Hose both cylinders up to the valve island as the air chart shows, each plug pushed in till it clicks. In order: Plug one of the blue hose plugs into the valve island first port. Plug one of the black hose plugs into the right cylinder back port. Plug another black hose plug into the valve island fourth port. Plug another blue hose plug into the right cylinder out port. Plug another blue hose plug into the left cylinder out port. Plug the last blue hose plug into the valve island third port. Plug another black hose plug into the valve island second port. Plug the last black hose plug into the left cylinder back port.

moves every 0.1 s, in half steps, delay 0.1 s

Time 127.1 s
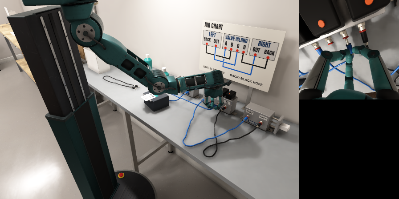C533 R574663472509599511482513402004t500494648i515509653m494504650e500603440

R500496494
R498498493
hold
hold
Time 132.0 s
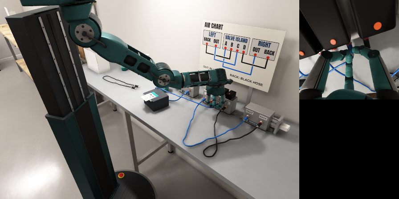C533 R577663475508599510485512402004t500495648i515509653m493504650e507596442

R528488519
R528492519
R526494518
R519498512500498494500
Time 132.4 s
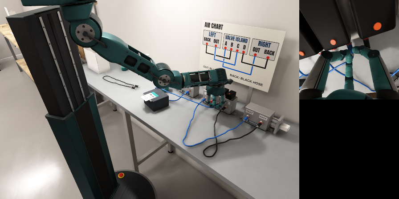C533 R577663475508599510485511402004t500495648i515509653m493504650e506597442

R512500503499500496500
R506500500
R502502494498498499500
hold
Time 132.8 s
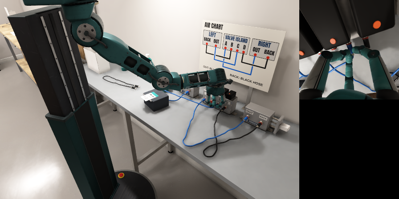C533 R577663475509599510484511402004t500495648i515509653m494504649e504599442

hold
R502500494
hold
hold
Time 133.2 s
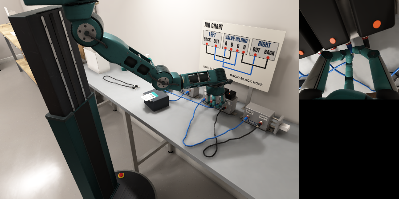C533 R577663475509599510484511402003t500495648i515509653m494503649e504599441

Ri459476465m530483471
Rt500514490i467481476m522487481
R501502496t500498500i486492492m504498496
Rt500486504i501500499m490506502
Rt500485504i503502499m488507503
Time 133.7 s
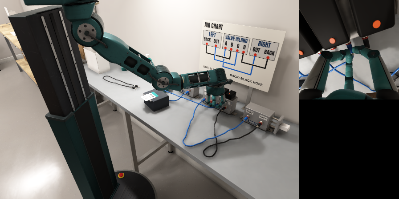C533 R577663475509599510484511402004t500494648i515509653m494504650e504599441

Rm486508504
R501500496i502501500m488507504
Rm488507504
Rm488507504
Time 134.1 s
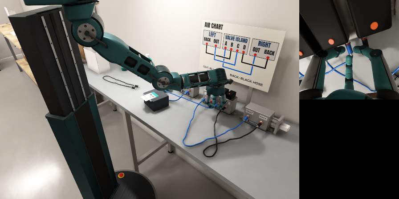C533 R577663474509599510484511402021t500480652i518510652m487508650e504599441

Rm488507504
Rm487507504
R497500497m486508504
R495498494t500496500i502501500m483510504
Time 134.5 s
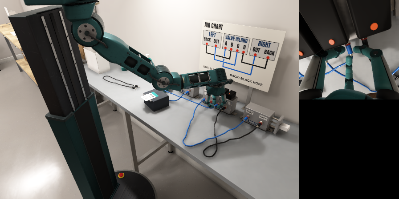C533 R577662474509599510485511402022t500480652i518511652m485508650e504599441

R489482488t500492501i504503500m480512504
R480464482499500502500t500491501m479512504
R468450474t500493500m478513504
R464444475t500499500m495503501
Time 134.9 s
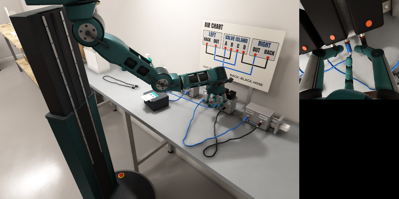C533 R575658472509599509485511402042t500472653i522513652m470517654e500603439

R475464484t500502500m508495499
Rt500503500m512493498
R500502506
Rm505497499
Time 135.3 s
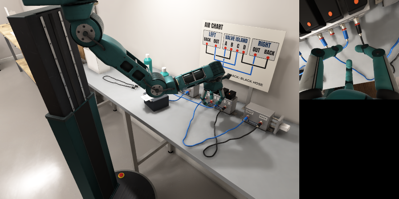C533 R571651468509599510485511402040t500473653i523513652m472516654e498605438

R495498503
R475494507499494502500
R451490519497488503500
R424486530494482505500
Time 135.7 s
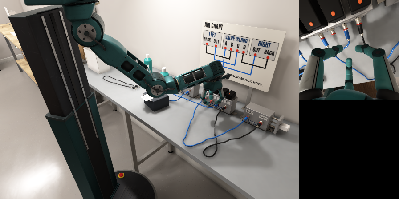C533 R569651470508599509486510402036t500473653i523513652m477513653e497606439

R405484539492476506500
R394482542492472506500
R389480544492470506500
R389484551492468506500
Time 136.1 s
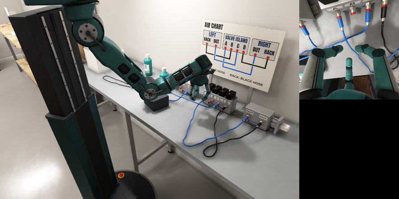C533 R551648477504600506502505400036t500473653i523513652m477513653e488613442

R391488557494466507500
R397492565494464505500
R403496573495464503500
R407500581498464501500
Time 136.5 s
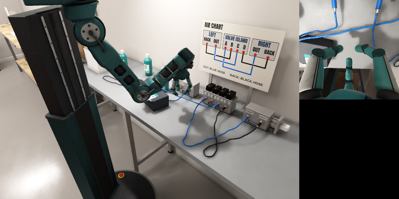C533 R528645488501600501526501403036t500473653i523513652m477513653e478617447

R410502586499464502500
R414504587501464502500
R418506588501466502500
R423506584501470502500
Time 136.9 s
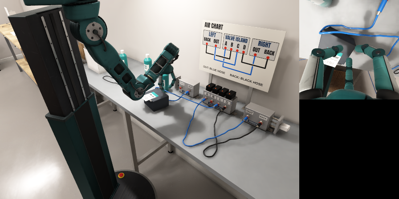C533 R509645506501600500550499413036t500473653i523513652m477513653e472618455

R430504575502472501500
R446502557502478501500
R463502539500486500500
R482500520
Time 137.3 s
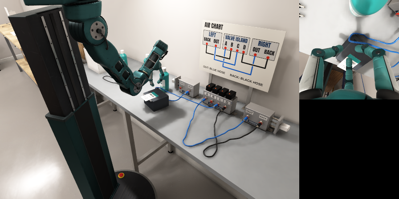C533 R494646523500600500567500426036t500473653i523513652m477513653e467616464

R494500505501498502500
hold
hold
R491506502493506489500
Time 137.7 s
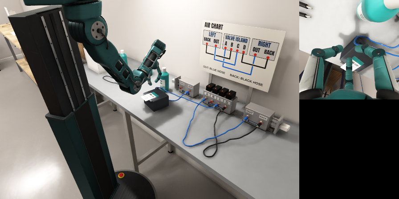C533 R492647524499600500568500427036t500473653i523513652m477513653e467616464

R482514503485514479500
R475520505481518472500
R474522505477520470500
R474524505476522470500
